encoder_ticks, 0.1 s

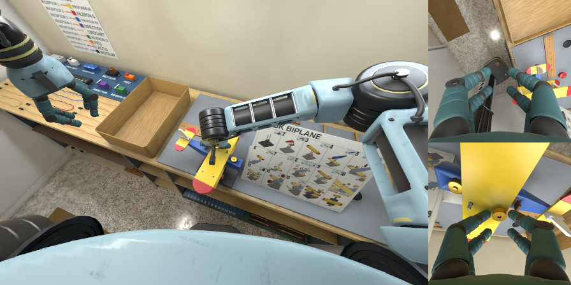R joints 97 11 -110 107 -113 74 -166, 436 24 211, 39 -1 -92, 3 100 0, 27, tips 19 -22 131, 19 22 131, -19 22 131, -19 -22 131. L joints 113 84 -86 119 -74 112 1, 359 357 416, 0 0 -100, 80 -60 0, 26, tips 19 21 131, 19 -21 131, -19 -21 131, -19 21 131. Torso joints 856. Base. Head 5 57. Camera 123 8 692, 54 4 -84, 8 -100 0
3147,2176,797,3271,759,2894,159,27,19,-22,131,19,22,131,-19,22,131,-19,-22,131,3332,3009,1069,3407,1204,3321,2060,26,19,21,131,19,-21,131,-19,-21,131,-19,21,131,856,0,0,2048,2100,2699

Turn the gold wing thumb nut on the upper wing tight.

3148,2177,797,3272,759,2893,160,18,19,-18,131,19,17,131,-19,17,131,-19,-17,131,3332,3009,1069,3407,1204,3322,2060,26,19,22,131,19,-21,131,-19,-21,131,-19,20,130,856,0,0,2048,2099,2699
